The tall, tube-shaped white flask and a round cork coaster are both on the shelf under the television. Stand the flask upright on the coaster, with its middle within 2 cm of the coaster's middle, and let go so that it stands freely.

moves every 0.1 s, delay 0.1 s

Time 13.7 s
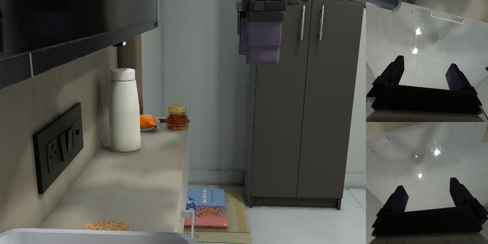C516 R537516491500600500505500600094e581482558 L525517389500600500505500600094e563482317

hold
L499502504500500501500
L498504509501501503500
L496508519502502507500
L493513529502502511500
L491518540503503515500
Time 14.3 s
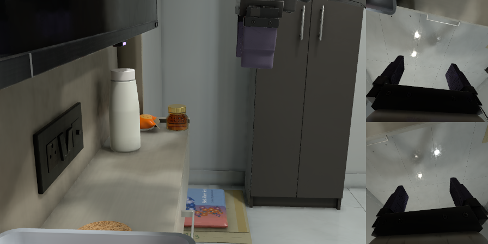C516 R537516491500600500505500600094e581482558 L523520396491600502507499600094e561483321

L489521549504504517500
L488522553504505519500e481507532
L488523555504505520500e481508535
L488522554505505520500e482512537
L487522554505505520500e483514539
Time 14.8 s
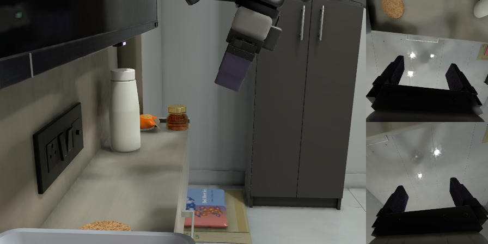C516 R537516491500600500505500600094e581482558 L517531422460591510515496599094e551488337

L486522554505505520500e485514539
L485522553505504520500
L483521553505504520500
L481520552504505520500
Re500499500 L477521551504505520500e494523544
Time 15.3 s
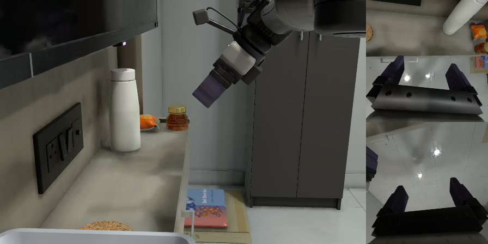C516 R537516491500600500505500600094e581483558 L509542449433572521525496597094e545497358

L474520550505505520500e497524543
Re500499500 L471518546505504520500e499524542
L469517542504504519500e502526538
L469515533503504517500e503525532
L471508524503503514500e504518524
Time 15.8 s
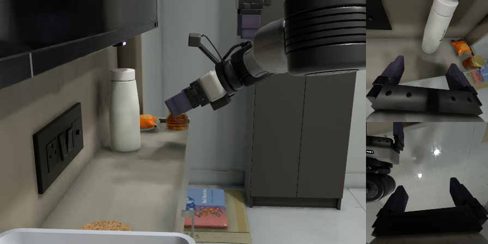C516 R537516491500600500505500600094e581482558 L493551473415543531534499594094e544509379

L475507515502502511500e503513518
L481503509502501507500
L489503504501501504500
hold
L498500499
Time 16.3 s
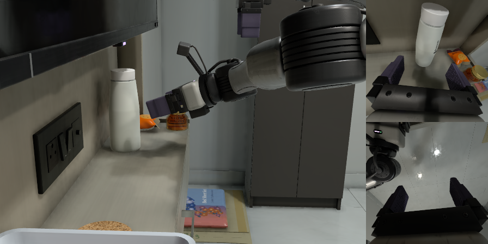C516 R537516491500600500505500600094e581482558 L487553476412534534536500593094e545514384

hold
hold
hold
L495501502
L489502504
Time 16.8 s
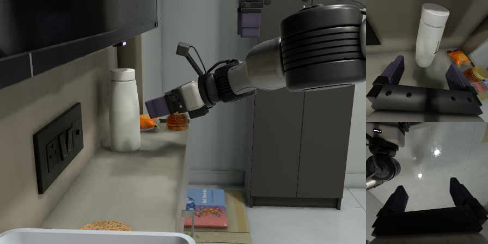C516 R537516491500600500505500600094e581482558 L486553476412534534536500593094e545514385

L478504509
L469506512500499500500e505504526
L465506513e507504531
L466505513e509505533
L472503511
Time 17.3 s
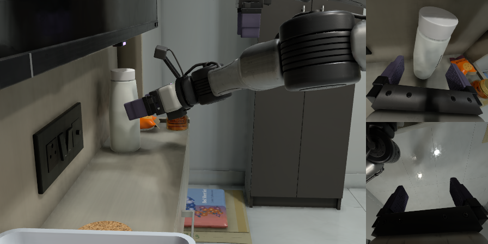C516 R537515491500600500505500600094e581482558 L471555482412534533535500594094e548516397

L478502509
L485501506
L489502504
L494501502
hold
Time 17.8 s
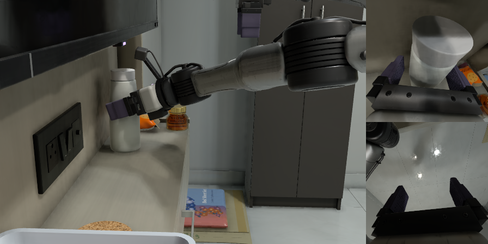C516 R537516491500600500505500600094e581482558 L464556485412534533535500594094e552518407

hold
L500500500500500500460
L500500500500500500460
L500500500500500500460
L500500500500500500460
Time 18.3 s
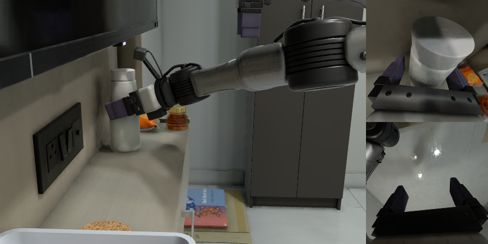C516 R537516491500600500505500600094e581482558 L464556485412534533535500594083e552518407

L500500500500500500460
L500500500500500500460
L500500500500500500490
L500500500500500500490
L500499500500500500490
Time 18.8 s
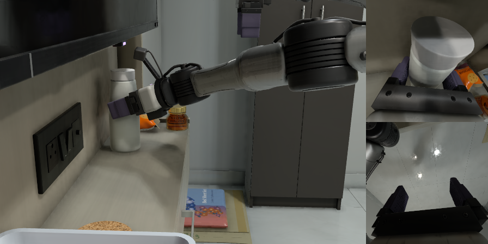C516 R537516491500600500505500600094e581482558 L464556485412534533535500594070e552518407

L500496500
L500492500
L499486500
L499483500
L500483500
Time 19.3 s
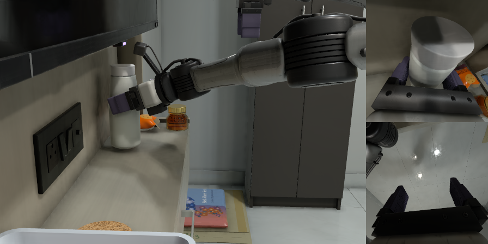C516 R537516491500600500505500600094e581482558 L464552485412534533535500594070e551516406

L500486500
L500492500
hold
hold
hold
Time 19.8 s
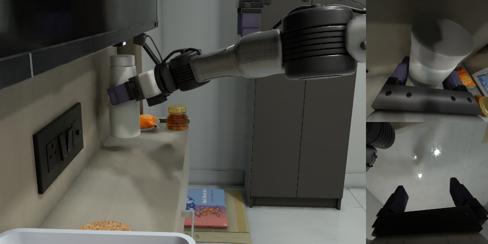C516 R537516491500600500505500600094e581482558 L464548485412534533535500594070e550513404

L500499494e496495494
L500499486500499500500
L500499472500497500500
L501500462500496500500
L501500450500495501500e489495449
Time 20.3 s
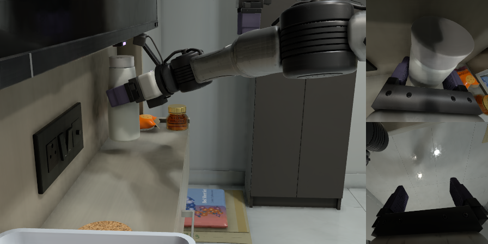C516 R537516491500600500505500600094e581482558 L464548473411534529531500595070e547512394

L502500443500495500500e490494446
L502500439500494500500e494494443
L502499439500494500500e497495446
L501500439500494500500e501496447
L501499439500494500500e504496448
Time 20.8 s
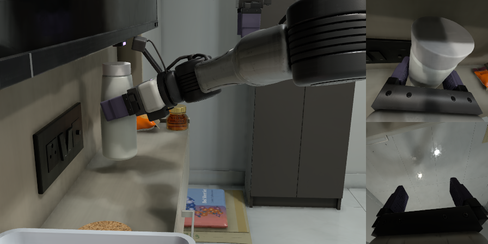C516 R537516491500600500505500600094e581482558 L466548445409534521523500597070e544509366

L502499439500494500500e506497451
L502500439500494501500e509495451
L502500439500494501500e512496452
L502500439500494500500e513497455
L502499439500494500500e516497455
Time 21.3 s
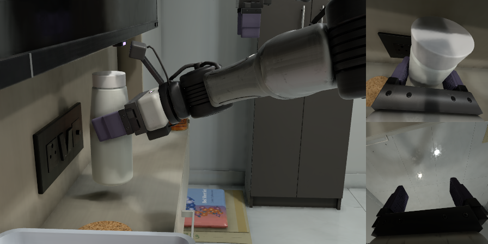C516 R537516491500600500505500600094e581482558 L467548414407534512512500599070e549507342

L502499440500494500500e516497460
L502500444500496500500e517497463
L501501451500498500500e517497467
L501506462500499500500
L501510474
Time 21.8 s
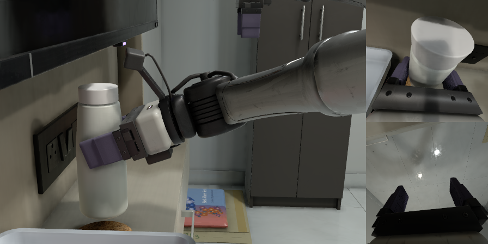C516 R537516491500600500505500600094e581482558 L468549388406534506506500600070e558506323

L501513487
L500511495
L499508499
L499507500
L500504500
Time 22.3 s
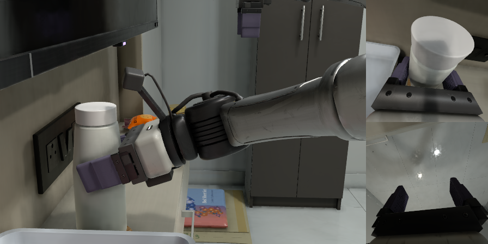C516 R537516491500600500505500600094e581482558 L468555384406534506506500600070e559510322

hold
hold
L500501500500500500513
hold
hold
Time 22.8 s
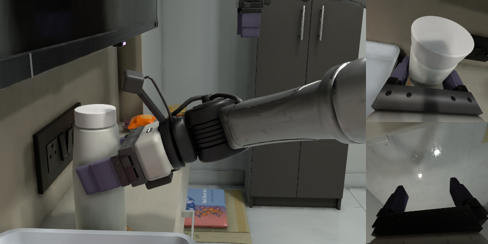C516 R537516491500600500505500600094e581482558 L468555384406534506506500600077e559510322

hold
hold
hold
L503500500500500500511
L508499499
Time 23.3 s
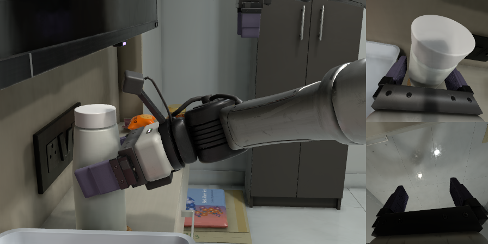C516 R537516491500600500505500600094e581482558 L469555384406534506506500600092e559510321

L517499498e505497492
L528498498e510496485
L539495498e514496480
L548492497e517496477
L550488496e518494477
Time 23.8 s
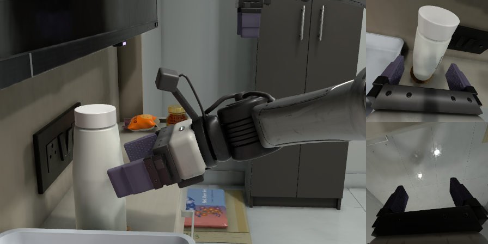C516 R537516491500600500505500600094e581482558 L485553383406534506506500600094e565509314

L545486497e517494479
L535487498e513495485
L523490499
L513494499
hold
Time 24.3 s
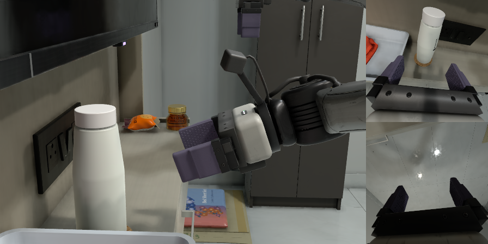C516 R537516491500600500505500600094e581482558 L501547382406534506506500600094e571506307

hold
hold
hold
hold
hold
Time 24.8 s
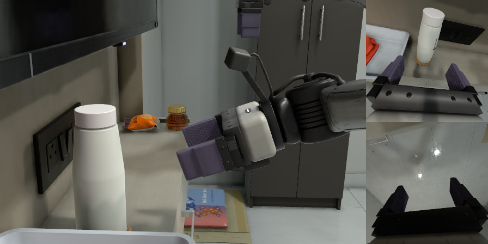C516 R537516491500600500505500600094e581482558 L501547382406534506506500600094e571506306

hold
hold
hold
hold
hold
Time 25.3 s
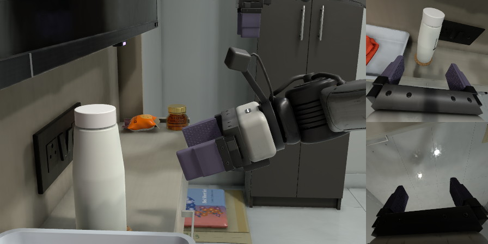C516 R537516491500600500505500600094e581482558 L501547382406534506506500600094e571506306

hold
hold
hold
hold
hold
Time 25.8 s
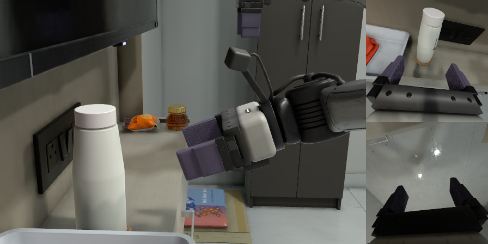C516 R537516491500600500505500600094e581482558 L501547382406534506506500600094e571506306

done
